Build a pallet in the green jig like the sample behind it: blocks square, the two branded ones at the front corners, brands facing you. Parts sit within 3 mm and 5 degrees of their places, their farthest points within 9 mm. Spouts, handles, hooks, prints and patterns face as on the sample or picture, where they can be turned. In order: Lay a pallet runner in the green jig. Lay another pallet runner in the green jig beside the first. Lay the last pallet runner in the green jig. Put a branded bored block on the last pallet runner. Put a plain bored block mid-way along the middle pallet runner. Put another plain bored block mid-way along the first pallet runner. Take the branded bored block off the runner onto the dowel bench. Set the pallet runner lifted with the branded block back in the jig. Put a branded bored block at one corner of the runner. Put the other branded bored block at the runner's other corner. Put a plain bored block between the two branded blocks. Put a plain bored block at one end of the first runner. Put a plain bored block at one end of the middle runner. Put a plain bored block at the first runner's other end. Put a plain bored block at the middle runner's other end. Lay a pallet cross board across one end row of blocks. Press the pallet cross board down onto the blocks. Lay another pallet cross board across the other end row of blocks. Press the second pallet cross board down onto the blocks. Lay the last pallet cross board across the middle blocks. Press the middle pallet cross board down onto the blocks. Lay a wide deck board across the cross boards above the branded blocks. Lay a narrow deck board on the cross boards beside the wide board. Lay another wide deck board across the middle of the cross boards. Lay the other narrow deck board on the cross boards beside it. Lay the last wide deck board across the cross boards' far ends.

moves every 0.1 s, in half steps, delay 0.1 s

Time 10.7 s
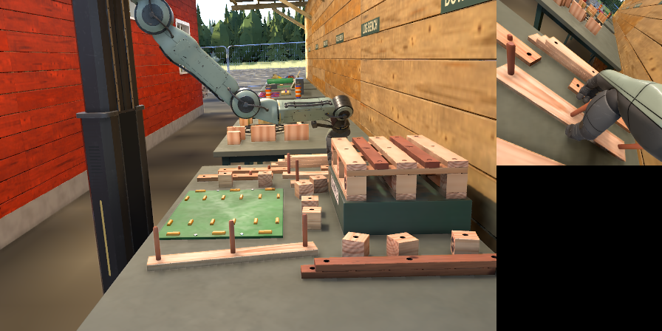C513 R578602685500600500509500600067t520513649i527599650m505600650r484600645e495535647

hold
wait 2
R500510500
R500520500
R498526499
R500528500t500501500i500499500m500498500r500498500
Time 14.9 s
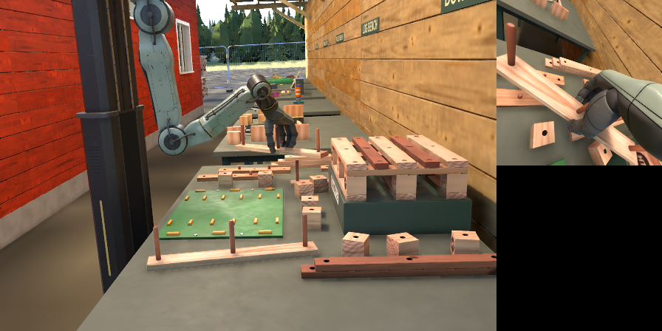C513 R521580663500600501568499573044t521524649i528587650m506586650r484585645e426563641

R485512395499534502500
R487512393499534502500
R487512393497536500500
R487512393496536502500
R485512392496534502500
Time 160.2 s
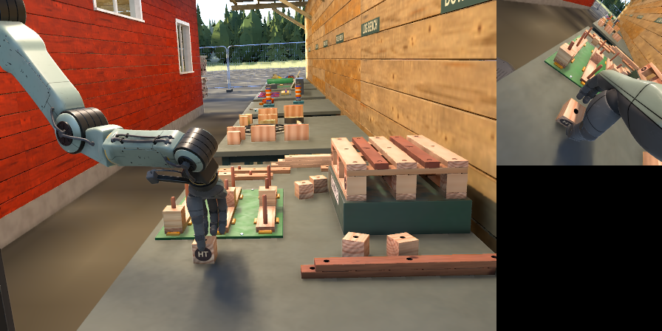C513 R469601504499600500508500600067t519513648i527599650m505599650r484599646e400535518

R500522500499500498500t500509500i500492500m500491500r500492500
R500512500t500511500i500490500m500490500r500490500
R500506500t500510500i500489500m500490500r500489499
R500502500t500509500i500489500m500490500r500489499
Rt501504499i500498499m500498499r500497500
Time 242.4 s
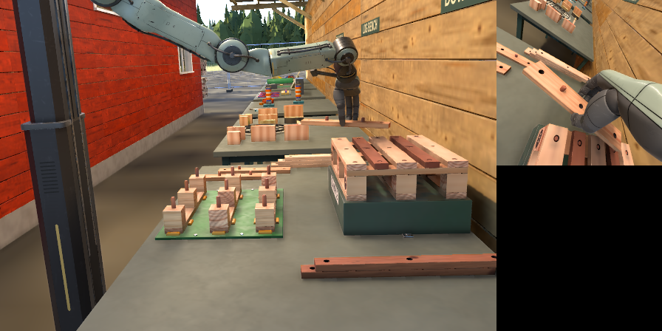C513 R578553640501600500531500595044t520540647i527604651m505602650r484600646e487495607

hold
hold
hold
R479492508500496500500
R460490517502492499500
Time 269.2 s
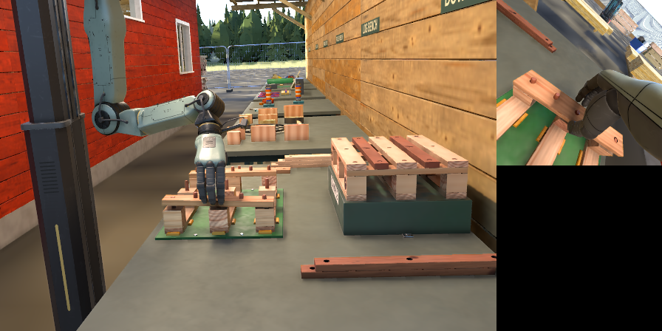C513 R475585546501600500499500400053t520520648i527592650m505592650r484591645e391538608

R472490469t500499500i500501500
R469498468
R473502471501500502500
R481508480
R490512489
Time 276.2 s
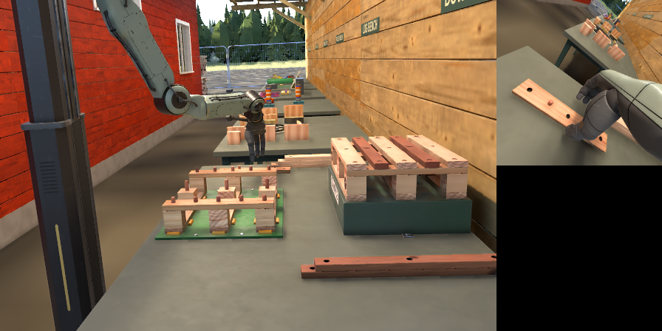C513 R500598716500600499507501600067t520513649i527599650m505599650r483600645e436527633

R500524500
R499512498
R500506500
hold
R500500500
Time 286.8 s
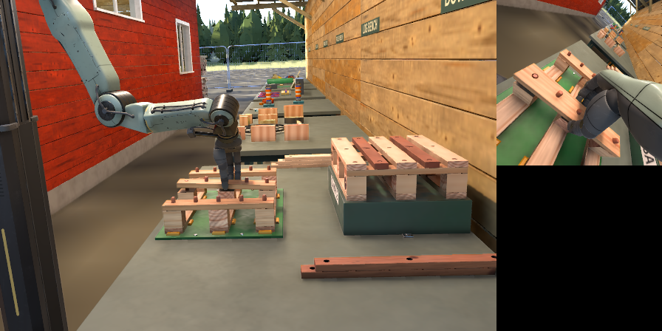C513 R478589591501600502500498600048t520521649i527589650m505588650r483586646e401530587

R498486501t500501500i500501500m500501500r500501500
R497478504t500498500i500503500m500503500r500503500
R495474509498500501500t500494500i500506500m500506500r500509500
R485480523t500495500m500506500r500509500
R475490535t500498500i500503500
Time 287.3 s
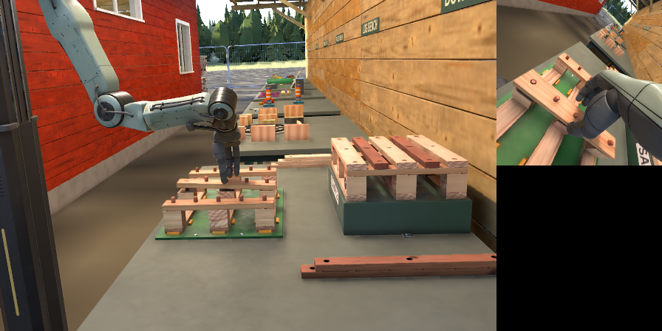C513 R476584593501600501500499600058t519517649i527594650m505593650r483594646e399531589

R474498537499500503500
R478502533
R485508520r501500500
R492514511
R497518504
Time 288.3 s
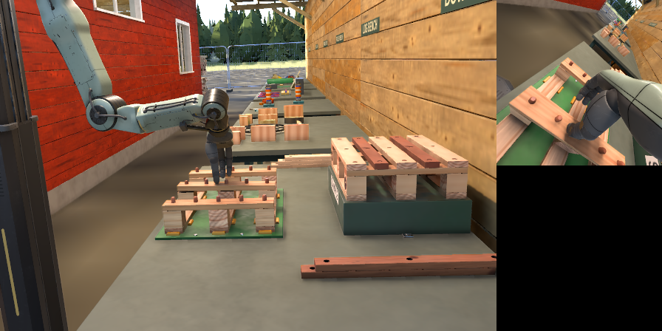C513 R471588601501600497500503600059t520517648i527595650m505595650r484596646e393533593

R498542501
R496544500
Rt498502501
R497544499
hold
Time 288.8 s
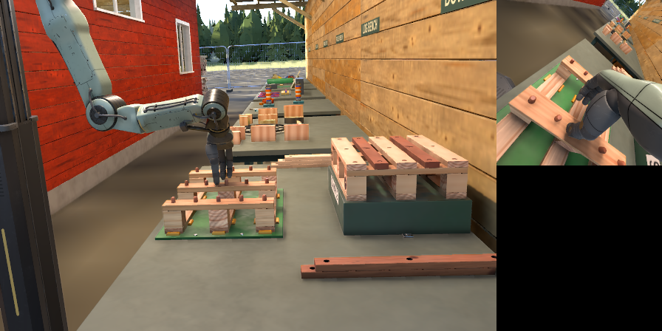C513 R471588601501600494500506600059t521517648i527595650m505595650r484596646e393533593

hold
R499530498t497502502
R499516498
R502498504
R504482513t497502500
R509468536
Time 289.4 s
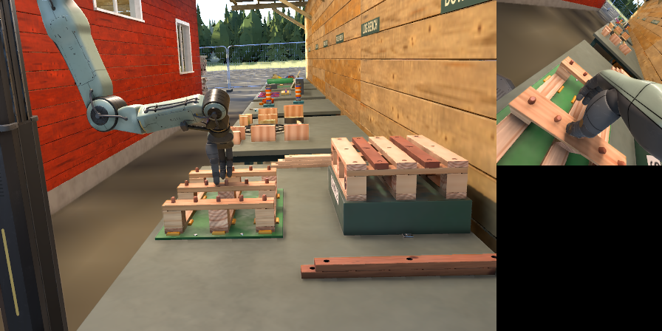C513 R471587602500600497500503600058t518518650i527595650m505595650r484596646e393533593

R510462562t501499499
R512470579t502495499i500503500m500503500r500503500
R516478588t502494499i500504500m500505500r500504500
R520484591m500504500
R520486591
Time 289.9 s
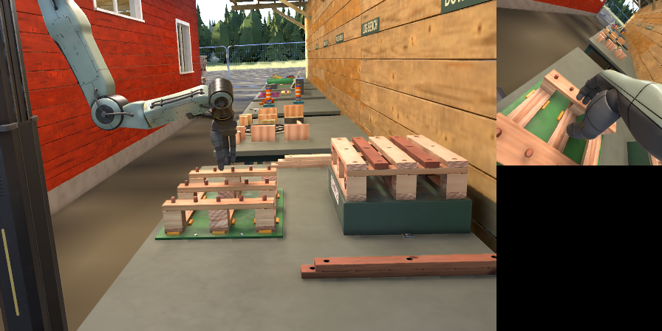C513 R475579621500600499500501600065t519514649i527598650m505598650r484599646e396533599

R515486590
R515488590
R518488591
R517490590
R514490580
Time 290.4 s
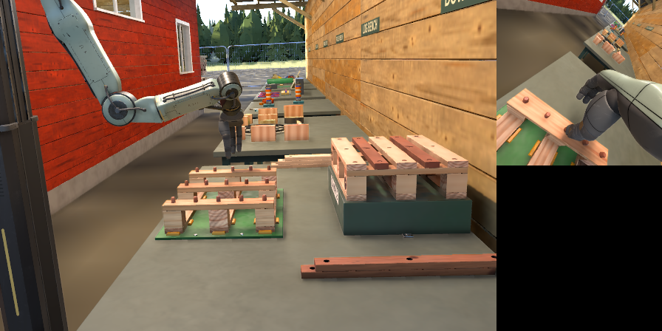C513 R480575647500600500500500600067t519513648i527599650m505599650r484599646e402530606

R512492565
R509494547
R506496530
R503498514
hold
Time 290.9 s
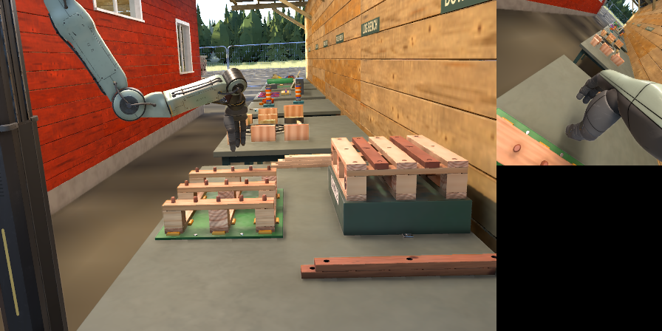C513 R482573661500600500500500600067t519513648i527599650m505599650r484599646e405528611

hold
hold
B502500500
B508500500
B517500500
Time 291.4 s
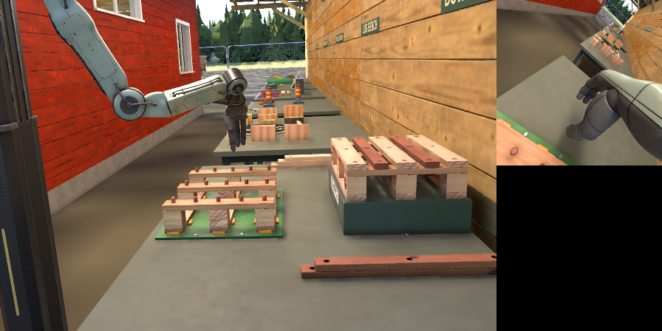C513 R483573661500600500500500600067t519513648i527599650m505599650r484599646e406528611

B526500500
B534500501
B541500501
B547500501
B552500501
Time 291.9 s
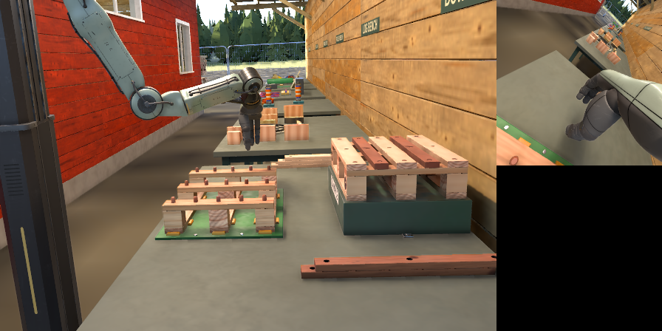C513 R501573663500600500500500600067t520513648i527599650m505599650r484599646e426528613

B556500501
B558500501
B560500501
B560500500
B558500500
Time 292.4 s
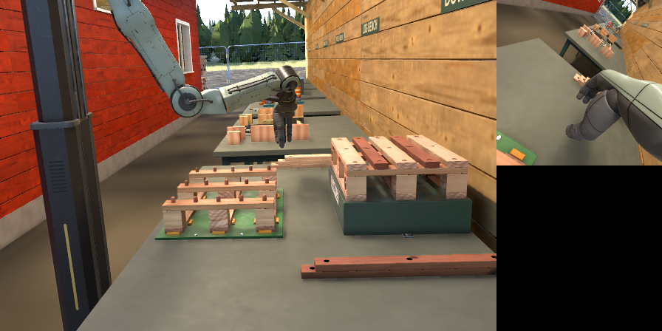C513 R533573667500600500499500600067t520513648i527599650m505599650r484599646e459528617

B555500501
B551500501
B546500501
B539500500
B532500500
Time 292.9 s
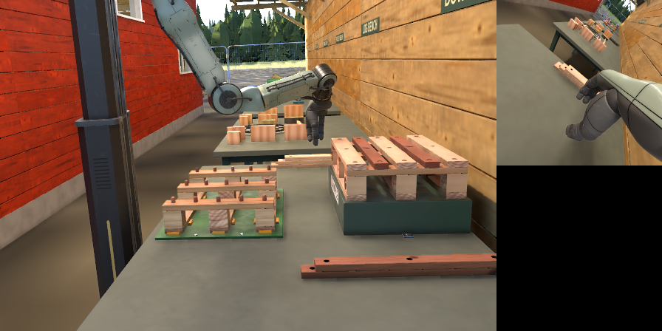C513 R561574670500600500499500600067t520513648i527599650m505599650r484599646e486528620

B525500500
B516500500
B507500500
hold
hold
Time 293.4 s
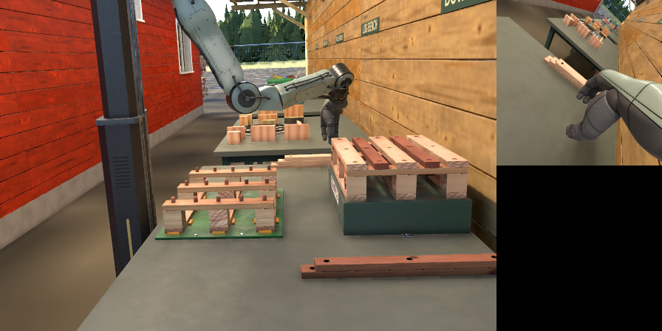C513 R571574672500600500499500600067t520513648i527599650m505599650r484599646e494528621

hold
hold
hold
R500502500
R498510501e500510500
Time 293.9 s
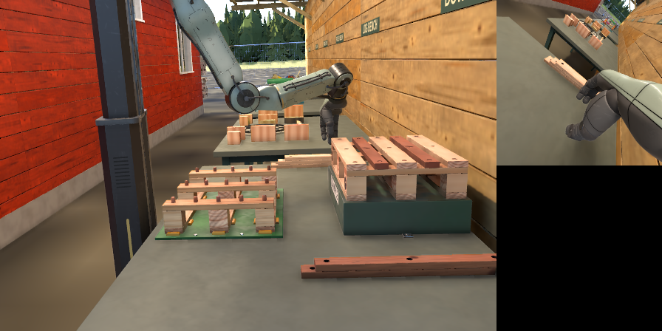C513 R571574671500600500499500600067t520513648i527599650m505599650r484599646e493528621

R498524501e500526500
R500538500e500538500
R502548499e500542500
R502550499e500542500
R500546500e500542500
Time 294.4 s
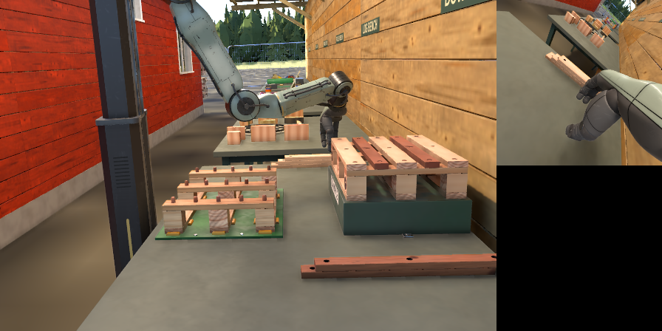C513 R571583671500600500499500600067t520513648i527599650m505599650r484599646e493538621

R497540499e500542500
R497540499e500542500
R500540500e500540500
R500540500e500540500
R500538500e500540500
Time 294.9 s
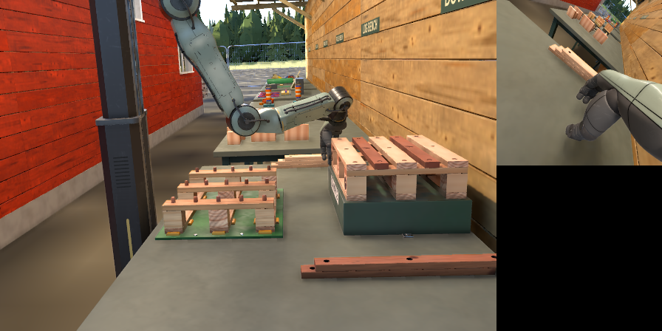C513 R570595671500600500499500600067t520513648i527599650m505599650r484599646e493550621

R500540500e500540500
R500536500e500540500
R500528500e503540501
R500514500e503526501
hold
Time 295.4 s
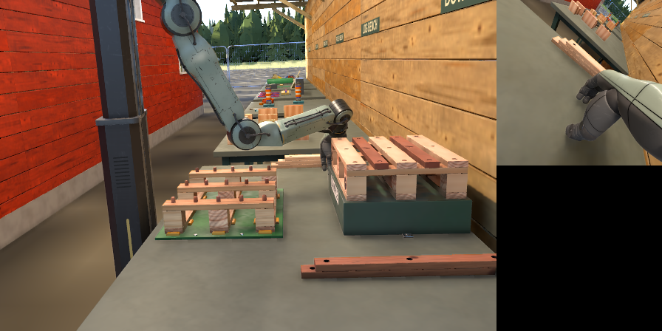C513 R570605671500600500499500600067t520513648i527599650m505599650r484599646e493560621

hold
R500502500
hold
hold
R504496513
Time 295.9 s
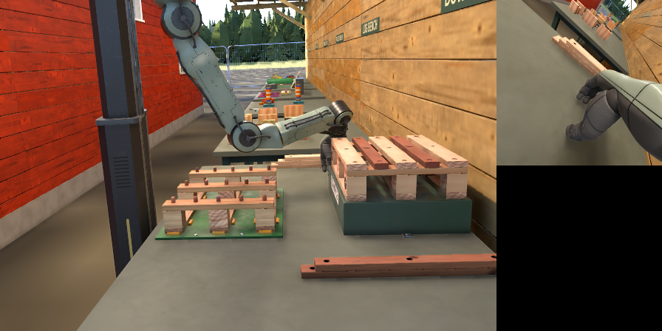C513 R570605671500600500499500600067t520513648i527599650m505599650r484599646e493560621

R507492532
R511486555
R515482573
R519480586
R520478592
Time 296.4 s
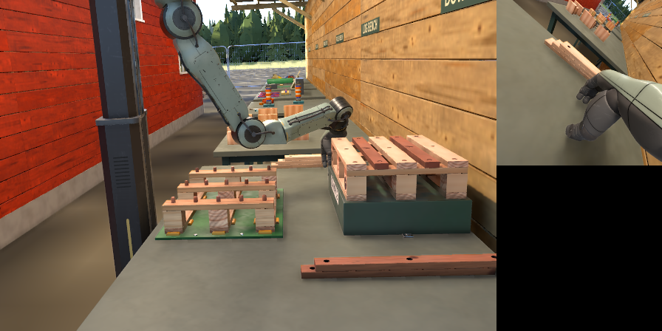C513 R574601685500600500499500600067t520513648i527599650m505599650r484599646e500555628

R520474597
R520474597
R522476596
R522478596502502499500
R519480591
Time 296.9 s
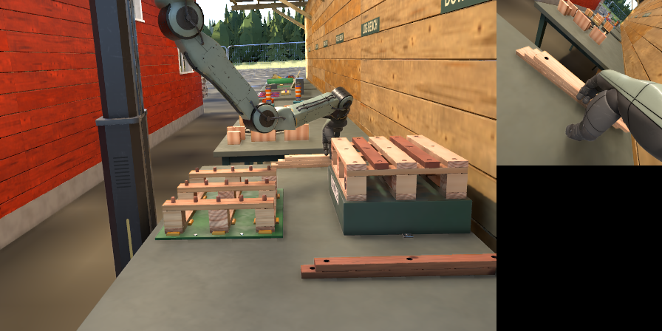C513 R579595712499600499499501600067t520513648i527599650m505599650r484599646e511543644

R517484576
R512494558
R510504540
R507506523
R503506512
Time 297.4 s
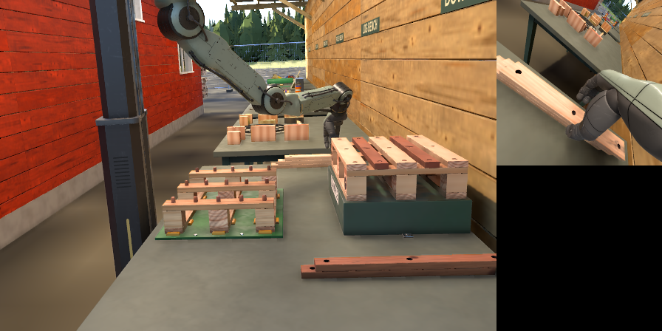C513 R583593729499600500500500600067t520513648i527599650m505599650r484599646e516533653

R500504504
R501502502
hold
R500500500
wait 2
R500510500
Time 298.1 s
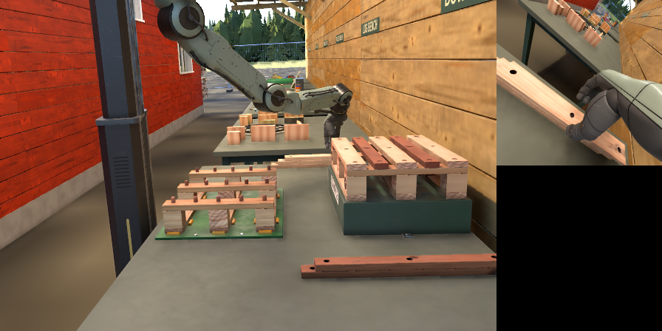C513 R583594731500600500500500600067t520513648i527599650m505599650r484599646e517532653

R499520498
R499526498
R500528500t500503500i500498500m500498500r500498500
R500522500499500498500t500507500i500495500m500494500r500495500
R500514500t500510500i500492500m500491500r500492500
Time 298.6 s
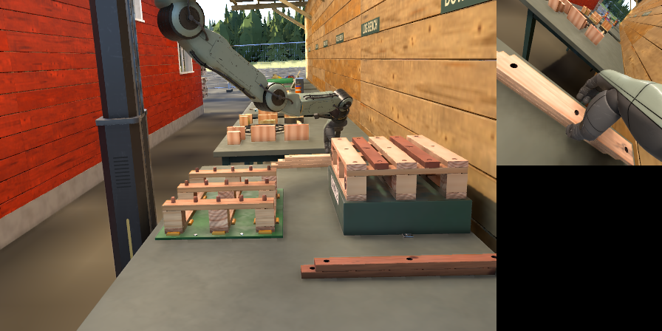C513 R583600731500600500500500600062t520516648i527597650m505597650r484597646e517532654

R500508500500500500500t500511500i500490500m500490500r500490500
R500504500t500510500i500489500m500490500r500489500
R500502500t500497500i500493500m500490500r500489500
Rt500504499i500497499m500499499r500496500
Rt501521496i500492498m500498498r500498499
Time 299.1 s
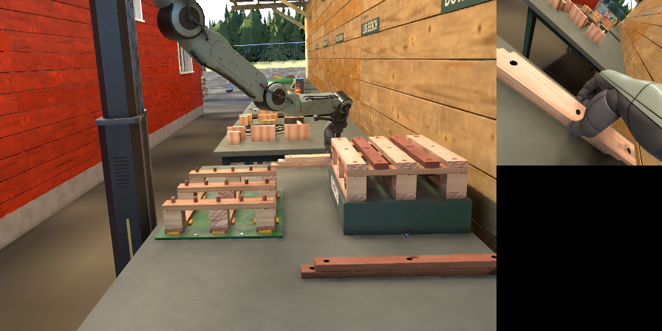C513 R583601731500600500500500600047t520520649i527587650m505585650r484583646e517531654

Rt503536491i500486496m500496497r500503500
R500496500t503536490i500482496m500492498r500497499
R499478498t503535490i500479495m500489497r500494498
R497456495500502500500t502534490
R495448480500508500500i499478495r500495499
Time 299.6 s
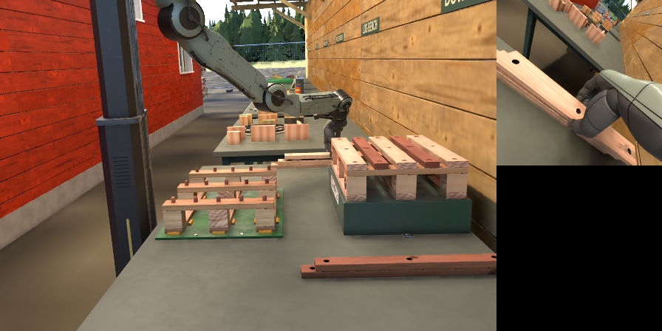C513 R583597730500600500500500600044t521525648i527588650m505587650r484585645e516533653

R490452465500512500500m501489497
R486454458500514500500
R484464448498518501500
R481474438498522501500
R479478433501524502500
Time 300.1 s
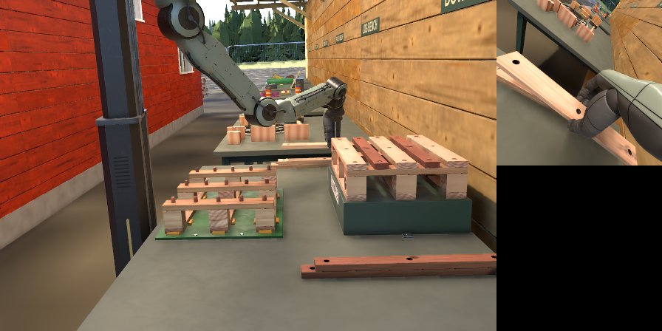C513 R579586717501600500516500599044t521524649i526588650m505586650r484585645e506546644

R480480430501526502500
R481486432498524501500
R483496446498518501500
R490502465498512501500t501535489
R495506480498508501500
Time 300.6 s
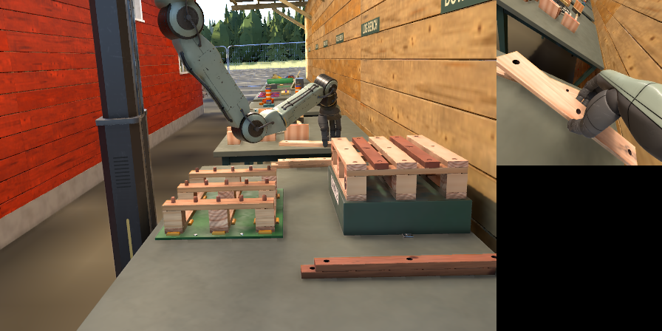C513 R574583702501600500535500594044t521525649i526588650m505586650r484585645e496555634

R497504490
R499502494
hold
hold
Rt500535490r501495499
R500498500500502500500
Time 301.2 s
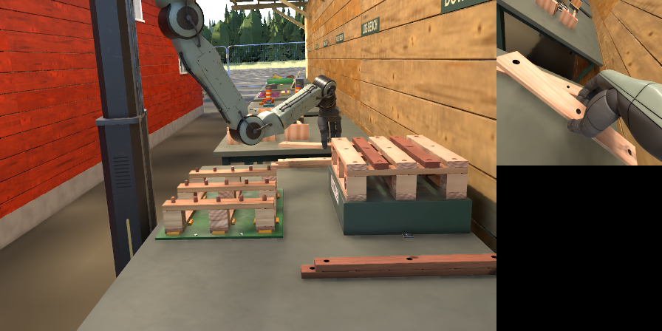C513 R574584700500600500536500593044t520525648i526588650m505587650r484585646e496556633

hold
hold
B499500500
B495500500
B488500499
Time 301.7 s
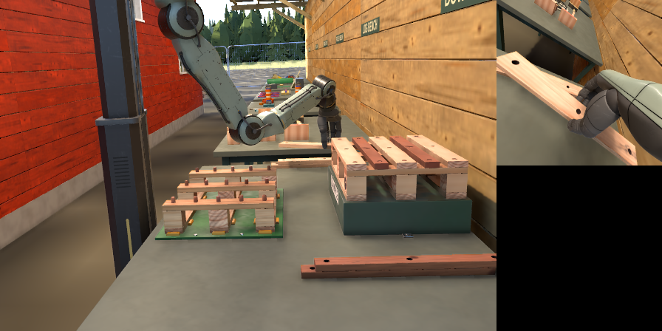C513 R573584700500600500537500593044t520524649i526588650m505587650r484585646e495556633

B479500498
B471500498
B464500497
B458500497
B452500496
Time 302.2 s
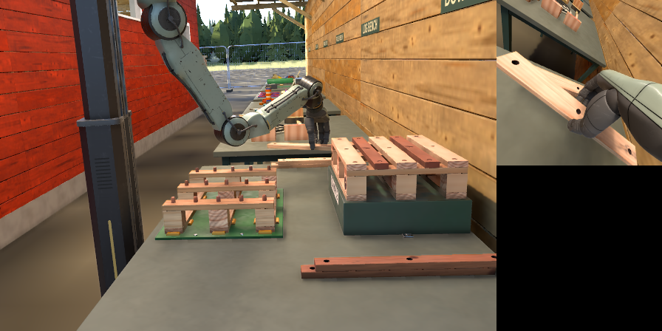C513 R557584697500600500538500592044t520524649i526588650m505587650r484585646e478556631

Rt499535489 B447500496
B443500495
B441500495
B440500495
B440500495
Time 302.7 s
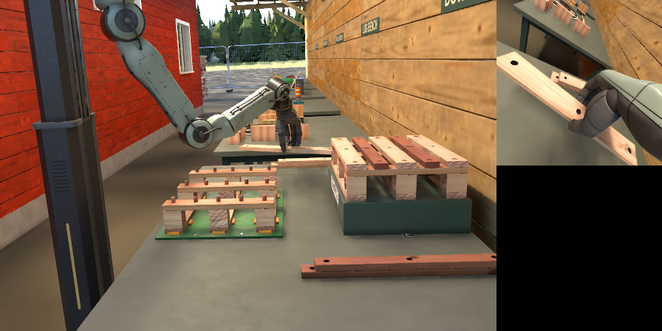C513 R526583691500600500540500592044t519524648i526588650m505587650r484585646e446556627

B440501495
B442501495
B446500497
B450500498
B455500497
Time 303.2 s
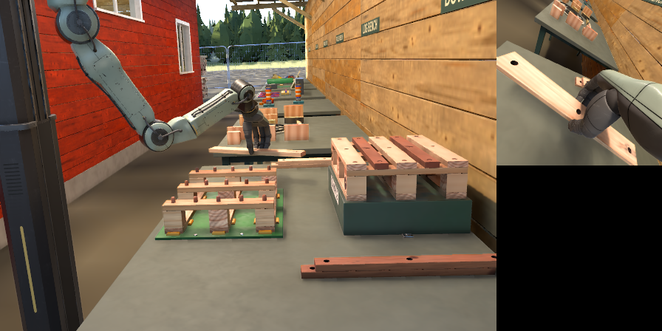C513 R496583687500600500541500591044t519524648i526588650m505587650r484585646e415556623

B461500497
B468500498
B476500498
B484500498
B492500499
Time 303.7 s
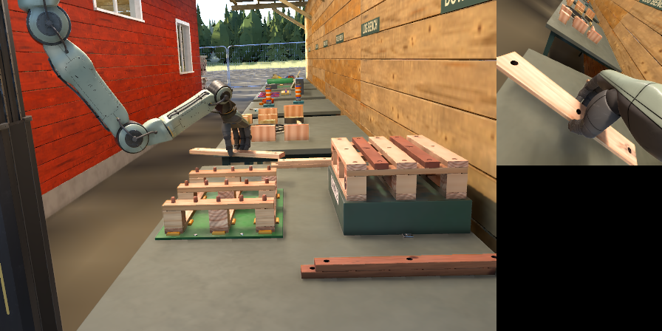C513 R481583684501600500542500591044t519524648i526588650m505587650r484585646e399556622

hold
hold
hold
hold
R497494499
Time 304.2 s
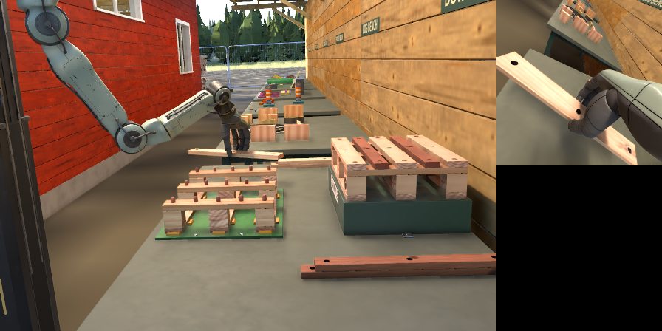C513 R481584684500600500542500591044t519524648i526588650m505587650r484585646e399556622

R499476498
R499456494500502500500
R493442474500510500500
R483440452500518500500
R472454428500526500500
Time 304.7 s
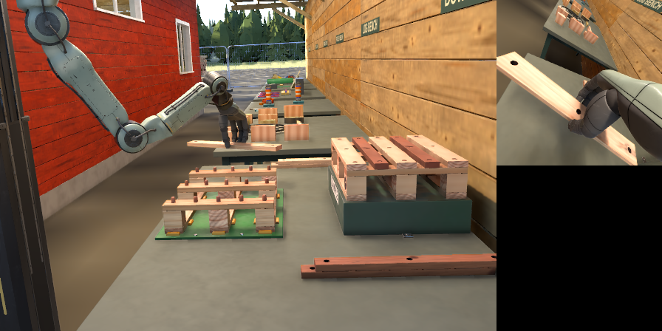C513 R479572679501600500548500587044t519524648i526588650m505587650r484585646e399556620

R466472412500532500500
R465490403499534503500
R464498401499536503500
R464502401498536501500t501535489i501479495m500490497
R463502402498536501500
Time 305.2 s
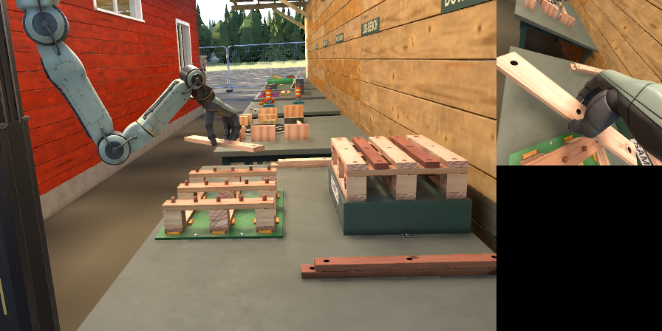C513 R469568652501600501574499567044t519524648i527588650m505587650r484585646e385564610

R462500400498536501500
R463500399498536501500
R465502398498536501500
R464502401498536501500
R464500401498536501500
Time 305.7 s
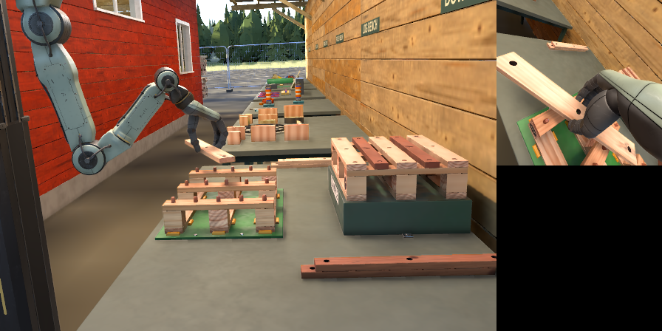C513 R459568625501600501593499538044t519524648i528587650m505587650r484585646e369568602

R464502401497536504500
R463506399497536504500
R465512403498536501500t502536489i499480495
R470524420498530501500
R477536442498522501500
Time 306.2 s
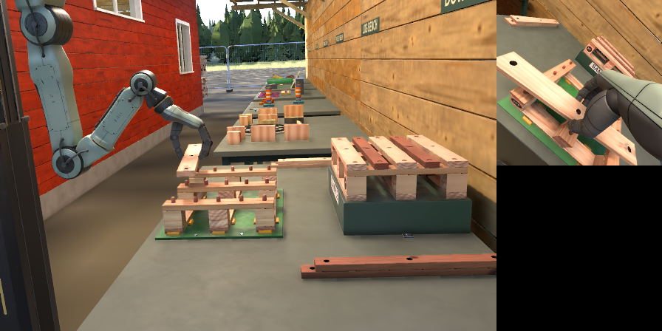C513 R450571599500600501600500506044t519524648i527588650m505587650r484585646e355570600

R488540466497512499500
R495536482497506499500
R499526494
R499516498
R500508500498500501500
